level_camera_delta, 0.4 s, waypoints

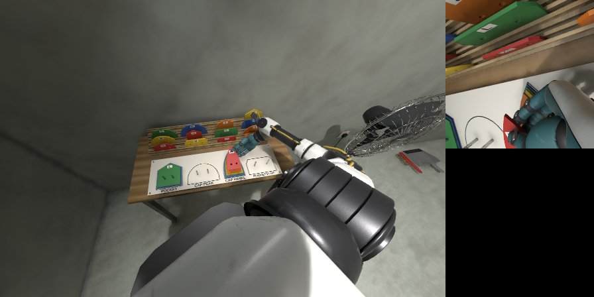R 52 649 443, -83 22 -51, -7 87 49, 0, tips 16 40 124, 21 54 125, 3 51 125, -13 49 121, -28 49 109. Base. Head -37 55. Camera 727, 0 82 57, 100 0 0

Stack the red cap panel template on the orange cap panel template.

R500513500503500500500t498538479i498474486m502484490r500499499l500500500 B500500500
